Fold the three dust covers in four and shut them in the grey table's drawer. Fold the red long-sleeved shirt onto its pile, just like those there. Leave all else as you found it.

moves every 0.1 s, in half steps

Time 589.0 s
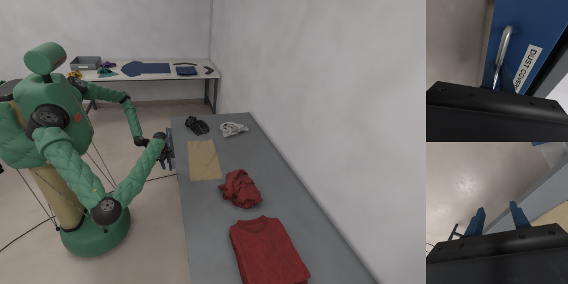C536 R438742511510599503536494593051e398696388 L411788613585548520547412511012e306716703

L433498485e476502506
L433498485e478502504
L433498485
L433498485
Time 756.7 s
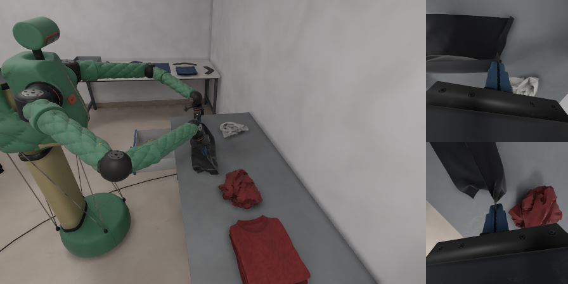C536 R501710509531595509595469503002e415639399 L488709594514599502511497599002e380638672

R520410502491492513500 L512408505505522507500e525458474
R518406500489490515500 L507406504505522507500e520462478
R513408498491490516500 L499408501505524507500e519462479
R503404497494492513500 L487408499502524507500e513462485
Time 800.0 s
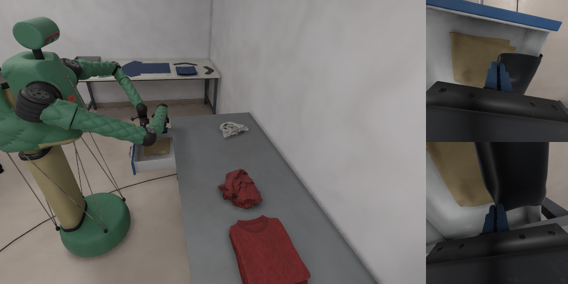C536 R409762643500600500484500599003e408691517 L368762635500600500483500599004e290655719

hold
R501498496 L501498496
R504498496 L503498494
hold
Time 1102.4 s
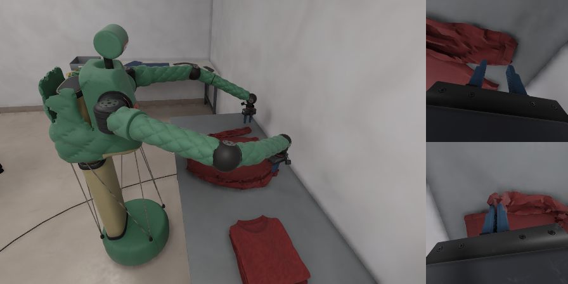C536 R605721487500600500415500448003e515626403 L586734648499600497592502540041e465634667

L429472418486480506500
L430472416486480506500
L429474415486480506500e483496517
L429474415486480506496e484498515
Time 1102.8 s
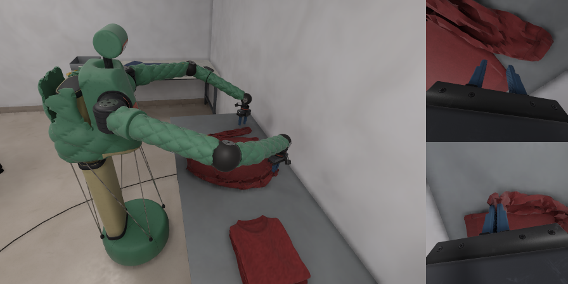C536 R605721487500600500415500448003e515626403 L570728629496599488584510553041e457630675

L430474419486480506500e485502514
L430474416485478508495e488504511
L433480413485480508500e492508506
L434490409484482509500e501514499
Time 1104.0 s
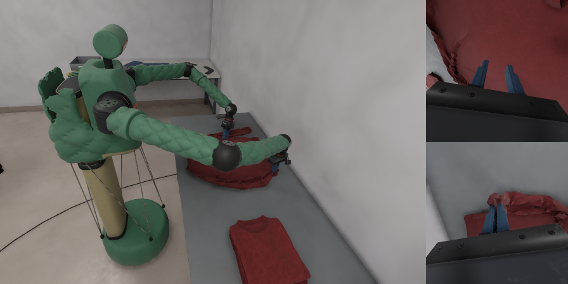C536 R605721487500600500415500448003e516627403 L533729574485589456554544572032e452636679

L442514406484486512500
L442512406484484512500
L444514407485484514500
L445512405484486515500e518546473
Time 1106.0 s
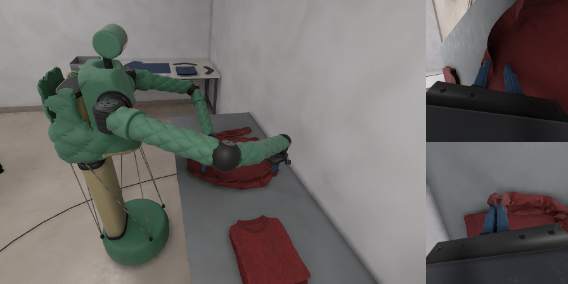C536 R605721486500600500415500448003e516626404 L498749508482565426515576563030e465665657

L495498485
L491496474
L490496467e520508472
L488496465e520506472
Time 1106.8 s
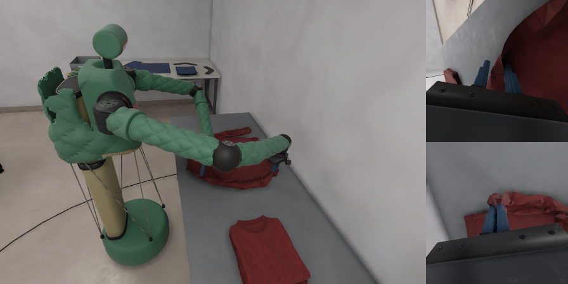C536 R605721486500600500415500448003e516626404 L495749497482565426515576563030e471664649

hold
hold
L497496500500500500493
hold
hold
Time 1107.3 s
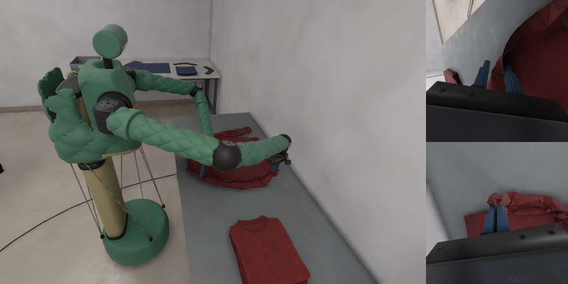C536 R605721486500600500415500448003e516627404 L495749496482565426515576563029e471664649

hold
hold
hold
L499498501500500500492
hold
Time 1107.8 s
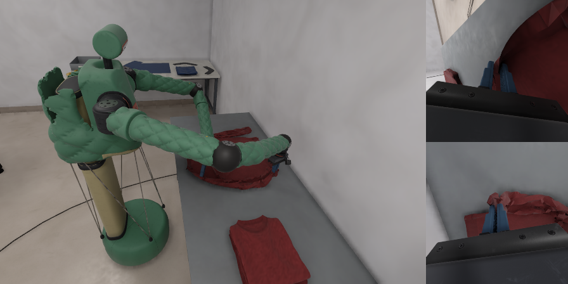C536 R605721486500600500415500448003e516627404 L495749496482565426515576563015e471665649

hold
hold
L496496502500500500494
hold
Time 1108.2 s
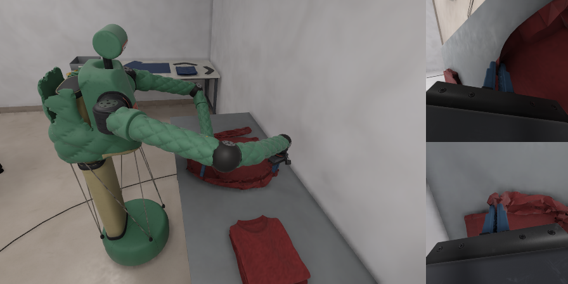C536 R605721486500600500415500448003e516627404 L495749497482565426515576563007e471665649

hold
hold
L497498500499500499495
hold
hold
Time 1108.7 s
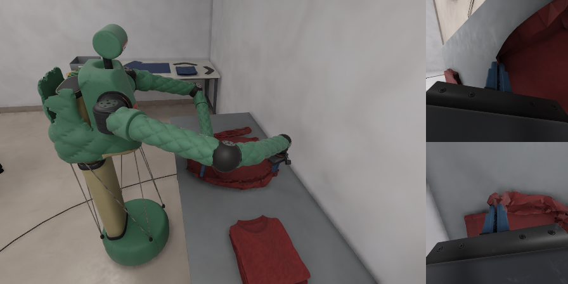C536 R605721486500600500415500448003e516627404 L495749497482564426515577562002e471665649

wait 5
L499498501
hold
hold
hold
R494484500500496500500 L496496499507500498500
R490472499500490500500 L493494496514500496500
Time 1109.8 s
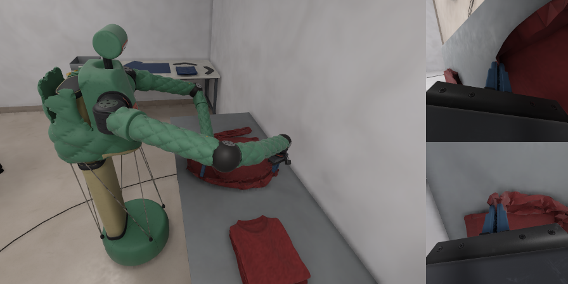C536 R605721486500600500415500448003e516626403 L495749497482564426515576563002e472664648

R487454496500484500500 L491488492521502495500
R484446494500478500500 L488488492526502491500e557414449
R484438494500476500500e500480500 L488486495531502490500e559406437
R483438495500476500500e501480501 L488488495531502490500e550420435
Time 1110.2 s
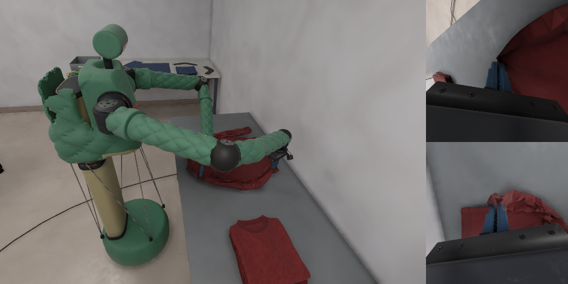C536 R603711485500600500424500435003e514622399 L494748495485578439520563575002e483646639

R483440498500476500500e500482503 L487488496529504491500e542434435
R483438498500476500500 L488488495529504491500
R482438500500476500500 L488490495531502493500
R482440500500476500500 L487492494532502491500
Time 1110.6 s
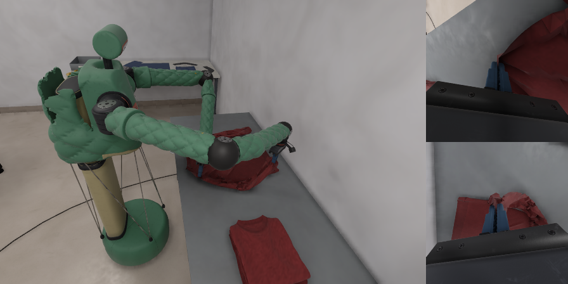C536 R599699485500600501436501424003e512616395 L492746494489589456525545586002e491632626

R479442500499474501500 L487494494531502490500
R479442500499476501500e500484503 L485496492529504491500
R479438503500476500500e499480501 L487498491529504491500
R478438504500474500500e499482501 L487500491531504493500
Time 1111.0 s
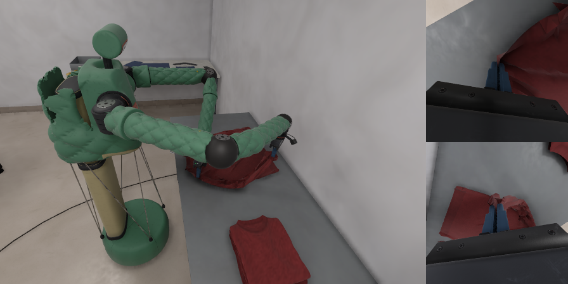C536 R596688484500600500450500414003e510611392 L490745492494597476529525593002e496623610

R476440506500474500500e499488501 L487502491531504493500
R478440504500476500500e500488503 L487500491529504491500
R482452502500480500500e503488508 L488498492525502493500
R485464502500486500500e506496511 L491498495518502495500
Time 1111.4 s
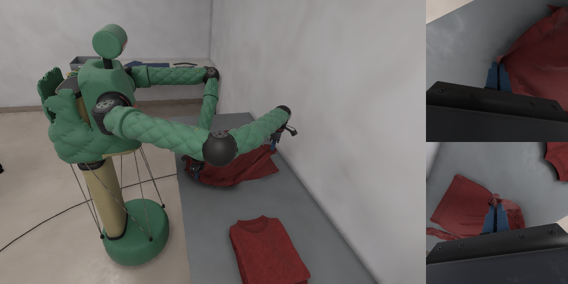C536 R592677484500600501465501406003e508607390 L488746490499600496532504595002e499617593

R492478503500492500500 L496498499
hold
L496498502500500500500
hold
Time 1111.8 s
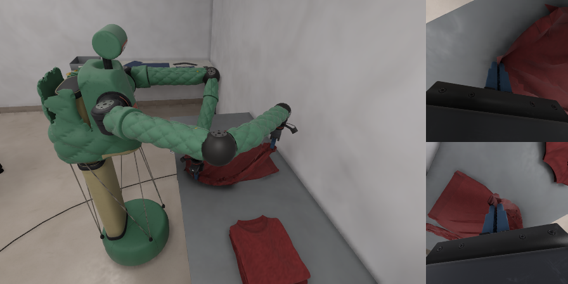C536 R591675485500600501468501405003e507606390 L488746490500600500532500595002e499616590

R496496502
hold
hold
R496494504
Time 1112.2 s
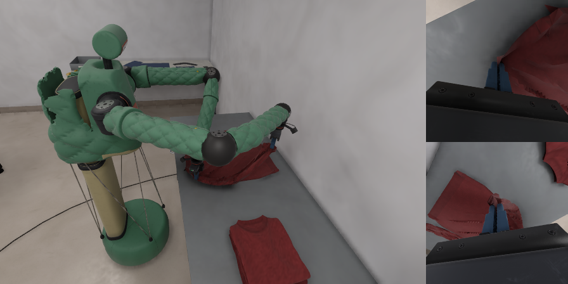C536 R591675485500600501468501405003e507606389 L488746490500600500532500595002e500615590

hold
hold
hold
hold
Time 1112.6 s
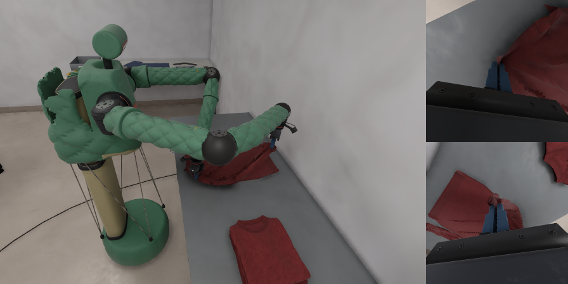C536 R591675485500600501468501405003e507606390 L488746490500600500532500595002e500615590

hold
hold
hold
hold
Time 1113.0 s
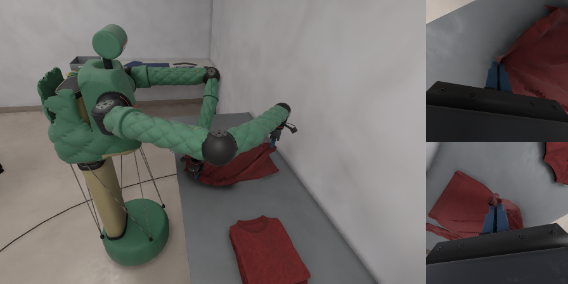C536 R591675485500600501468501405003e507606390 L488746490500600500532500595002e500616590

R503500508 L497498503500498500500
R509506516499502499500
R517512526499504499500 L499500501500496500500
R522514533500504500500 L499500501500494500500
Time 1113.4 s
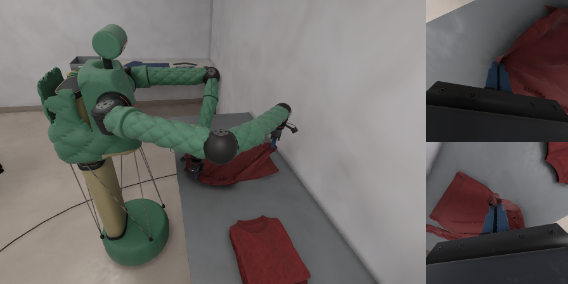C536 R593677488500600500467500406003e509607393 L488747490500600500531500595002e499616590

R526516537500504500500 L499500501500494500500
R527516535500506500500 L500498503500496500500
R526516537499506499500e530518559 L499498501500494500500e499506499
R526516537500506497500e529514561 L497498503500494500500
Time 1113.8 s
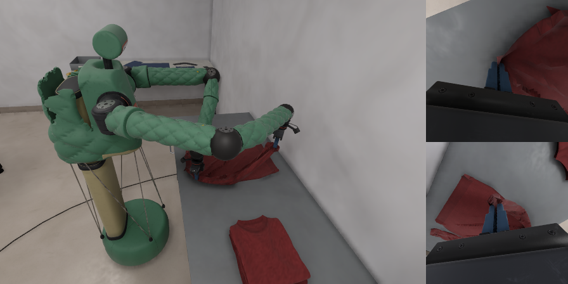C536 R600681495499600500463500407003e514609402 L488747490500600500527500596002e500616590

R526514537500506497500 L497500503500494500500
R524514533500506500500 L497500503500494500500
R520512529500504500500
R515510522 L499498501
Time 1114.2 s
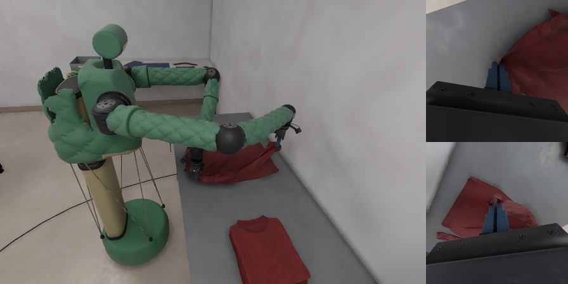C536 R605685501500600500460500408003e518611410 L488747490500600500523500597002e500616590

R506504511 L499498501500498500500
hold
L497496500
hold
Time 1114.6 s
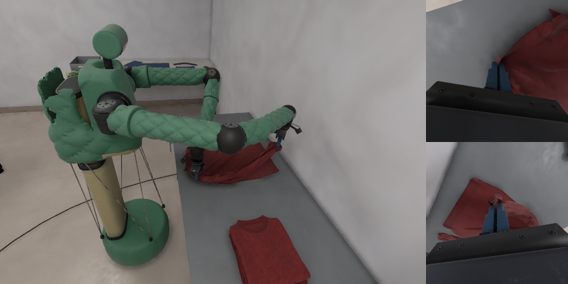C536 R606686502500600500460500409003e518611411 L488747490500600500523500597002e500617590

hold
hold
R499496504
L497498503
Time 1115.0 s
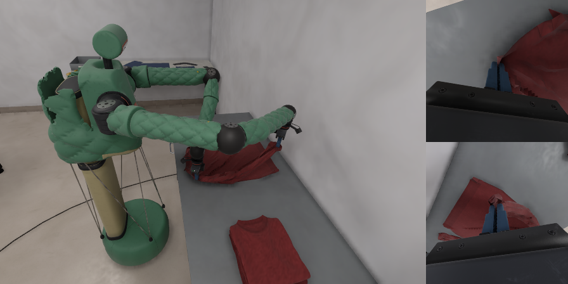C536 R606686503500600500460500408003e518611412 L488747490500600500523500597002e500616590

hold
R497496500
hold
hold
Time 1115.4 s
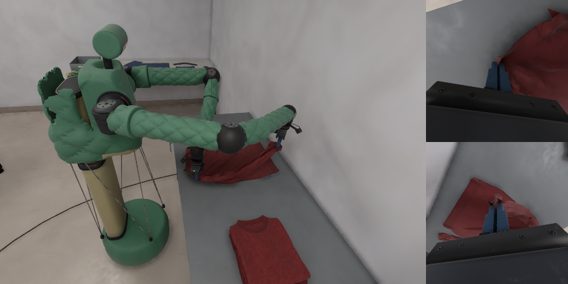C536 R607686503500600500460500408003e518611412 L488747491500600500523500597002e500617590

R497496503
hold
hold
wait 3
R502504510500504500500
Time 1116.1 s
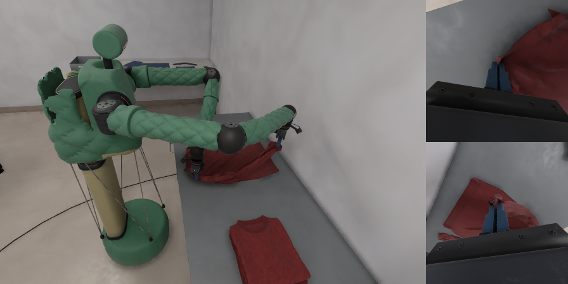C536 R607686503500600500460500408003e519611412 L488747491500600500523500597002e499617590

R508514518500508500500
R514528529500512500500
R522536533500516500500 L499498501
R522542538499518499500e521534570
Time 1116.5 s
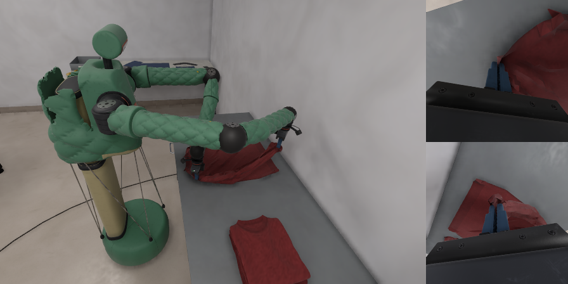C536 R610691508499600500452500412003e521615419 L488747491500600500523500597002e500617591

R522542538500518497500e523532574
R519538541500518497500
R516542539500518500500
R514540542500518500500
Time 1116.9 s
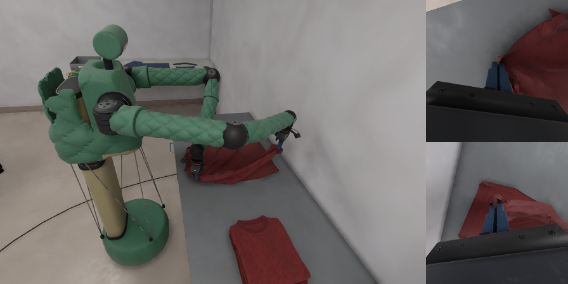C536 R615700515500600500442500419003e524619429 L488747491500600500523500597002e500617590

R511544542501518499500
R511544542500518497500
R508546542499518499500e509544577
R507542544500518500500e507542579
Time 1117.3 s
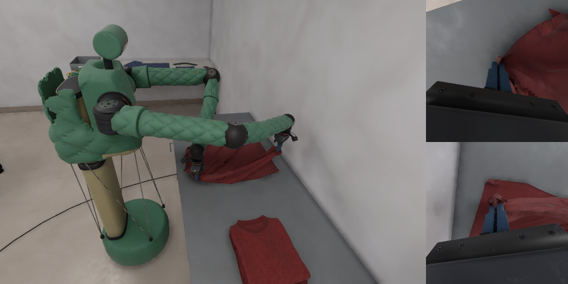C536 R618710524500600500432500427003e526626439 L488748491500600500523500597002e500617590

R505542542500518500500e504542579
R503534535501516499500
R504520525500512497500
R499512513
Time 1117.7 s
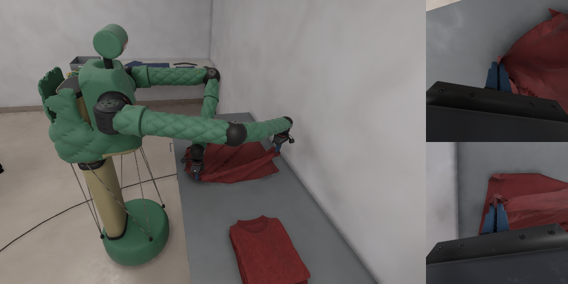C536 R619718531500600500424500435003e526630448 L488748491500600500523500597002e500617590

R497502506500502500500
hold
hold
hold
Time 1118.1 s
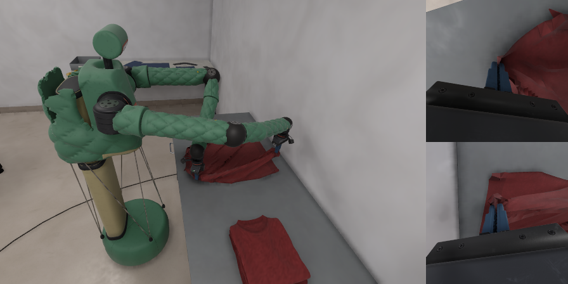C536 R619719531500600500424500435003e526631449 L488748491500600500523500597002e500617590

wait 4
R497494500
R497498503
R495508512500504500500 L497498500
R493522520500506500500 L497502500500498500500
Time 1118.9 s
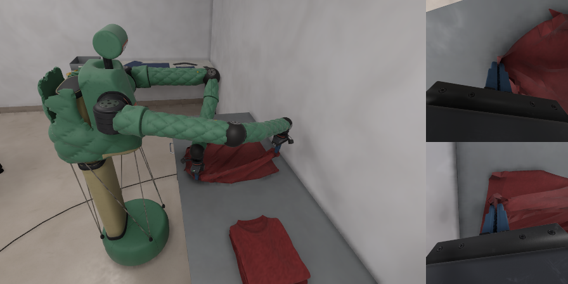C536 R619720533500600501423500437003e526631450 L488748490500600500523500597002e500617590

R492536530499510499500 L497504500
R491546537499512499500 L499504499500496500500
R491548537500512500500 L499504499
R491546537501512499500e496544574 L497504497499496499500
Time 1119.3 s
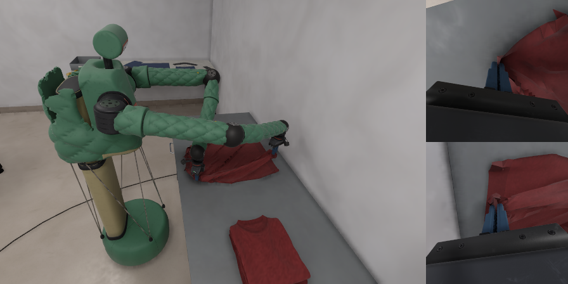C536 R618730540500600500418500443003e526637457 L489749490500600500520500598002e500618590

R491550535501512499500e493548574 L496504499499496499500
R488548535500510497500 L496504499500496500500
R486550531499510499500 L497504500
R486552531500510500500 L499502499500498500500
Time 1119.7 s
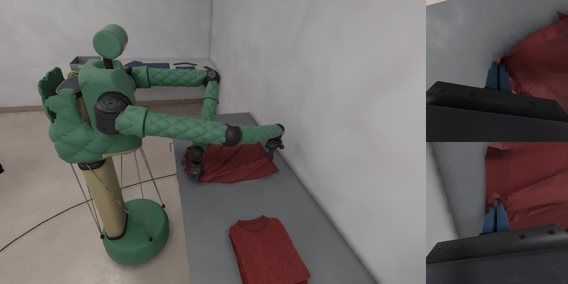C536 R616741546500600500414500449003e525643465 L488750490500600500518500598002e500619589

R489554525500510500500
R487550523500508500500
R490538518499508499500
R491524513500506500515
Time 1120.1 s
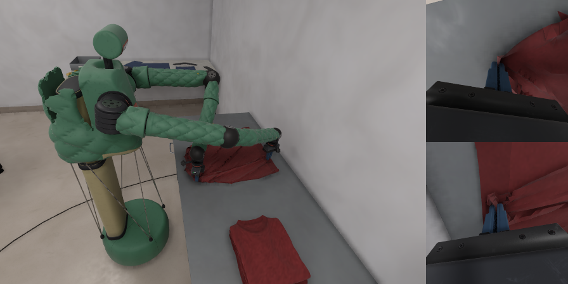C536 R615751550500600500411500454003e523651472 L489751490500600500518500598002e500620589

hold
R496500502
hold
R496496502499500499518
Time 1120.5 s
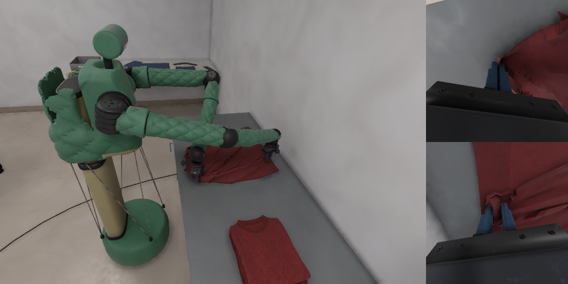C536 R615752551500600500411500455028e523653473 L489751490500600500518500598002e500620589

hold
hold
hold
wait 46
R497488500
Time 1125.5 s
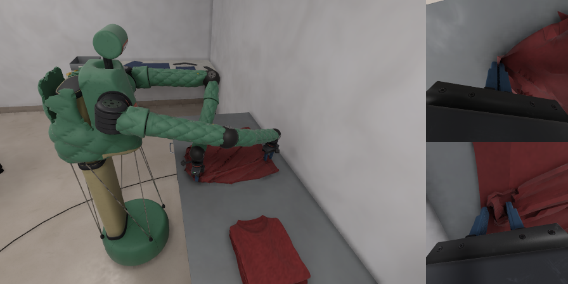C536 R615752551500600500411500455036e523652474 L489751490500600500518500598002e500620589

R498474496e494500527
R500456492501502499504
R503442484501506499500
R503442476500514500500
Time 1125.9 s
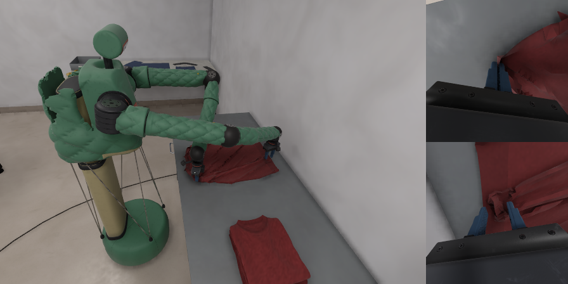C536 R615745549501600500410501456040e524647469 L489751490500600500518500598002e500620589

R504452469499526501500
R504466463499534501500
R504470463500538500500e501496496
R505470461500538500503e501494496
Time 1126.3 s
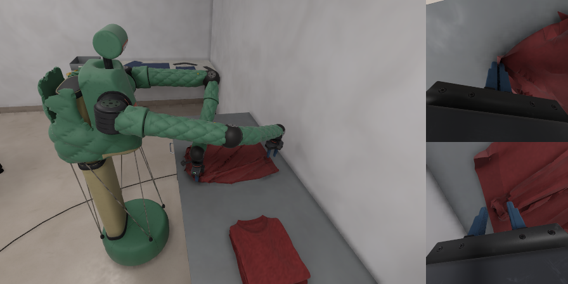C536 R617738542500600500403500477040e526642461 L489751490500600500518500598002e500620589

R504470463500538500500
R502474464500534500500
R501476472500528500500
R500482482500518500500
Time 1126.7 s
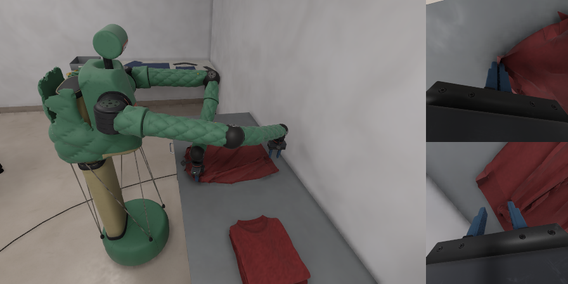C536 R618733535500600500400500501043e526638454 L489751490500600500518500598002e500620589

R497490492500510500500
hold
hold
hold
R497496500
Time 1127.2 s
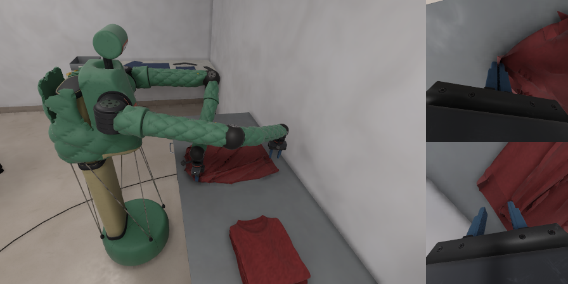C536 R618733534500600500400500505043e526638453 L489751490500600500518500598002e500620589

hold
L496496499
R497496500
hold
hold
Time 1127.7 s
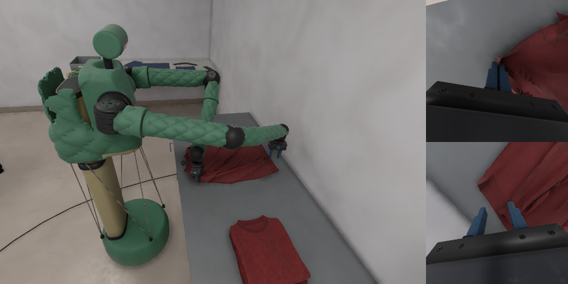C536 R618733533500600500400500505043e526638453 L488750489500600500518500598002e500620589

hold
R493498496500506500500
R490502491500516500500
R486508482500526500500
R483512477500532500500e499516501
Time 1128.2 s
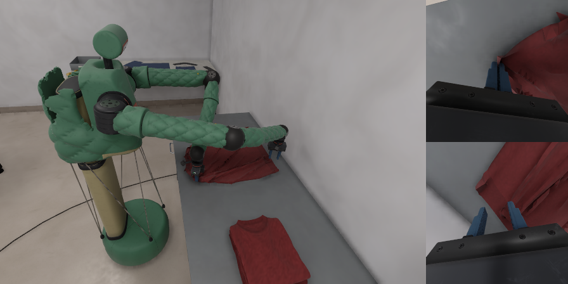C536 R617734532500600500401500515043e526638450 L488750489500600500518500598002e500620589

R481514473500536500500
R482512476500536500500
R480514474500536500500
R482514476500536500500
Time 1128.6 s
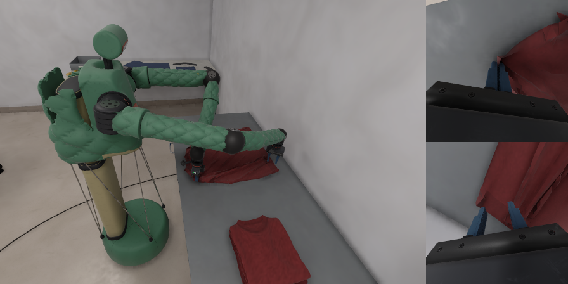C536 R614737526500600501408500539043e525638444 L488750489500600500518500598002e500620589

R482514476500536500500
R482514476500536500500e499518499
R480512477500536500500e499514499
R480512477500536500500e499514499
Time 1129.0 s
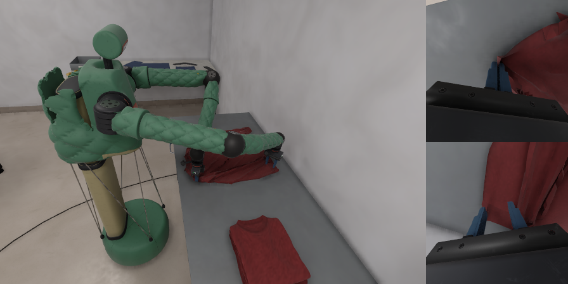C536 R610741521500600501421500561043e525638438 L488750489500600500518500598002e500620589

R482514476499536501500
R482514476499536501500
R482514476500536500500
R482514476500536500500
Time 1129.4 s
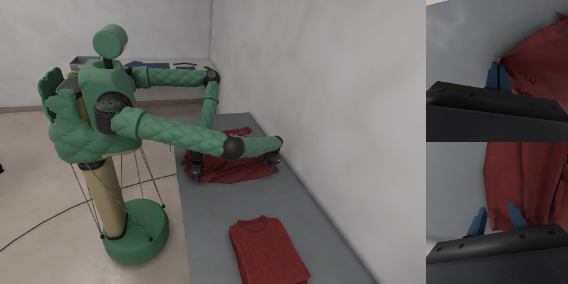C536 R607745516500600500440500580043e524638433 L488750489500600500518500598002e500620589

R485508481500528500500
R487508488500520500500
R493522493e500528518
R496538499500504500500e502534534
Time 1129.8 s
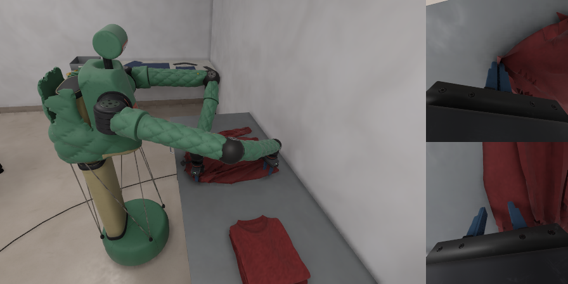C536 R605748513500600500453500588043e523639430 L488750489500600500518500598002e500620589

R499538501e501538535
R497526500
R496512502
hold
